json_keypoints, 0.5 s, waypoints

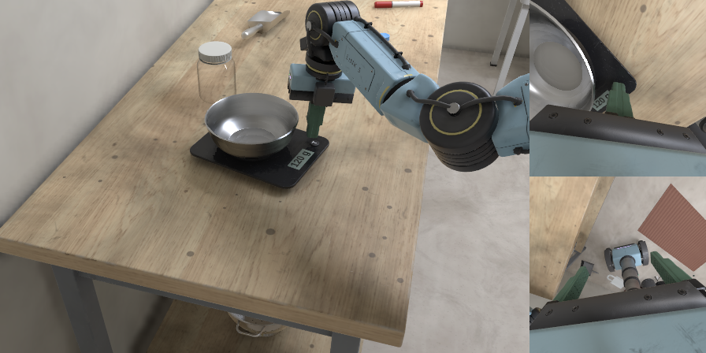R 458 17 1214, 0 0 -100, 0 -100 0, 110. L 516 489 946, 4 10 -99, -43 -90 -11, 0. Camera -224 988 1548, 69 -37 -63, -48 -88 0
{"right": {"points": [458.4, 16.7, 1334.3, 458.4, 81.7, 1214.3, 458.3, -48.3, 1214.3]}, "left": {"points": [510.6, 476.6, 1065.6, 511.2, 479.9, 945.2, 519.8, 497.8, 947.4]}}

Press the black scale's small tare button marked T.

{"right": {"points": [458.3, 16.6, 1334.4, 458.3, 81.6, 1214.4, 458.2, -48.4, 1214.4]}, "left": {"points": [510.6, 476.9, 1059.2, 511.2, 480.0, 938.8, 519.7, 498.0, 941.0]}}
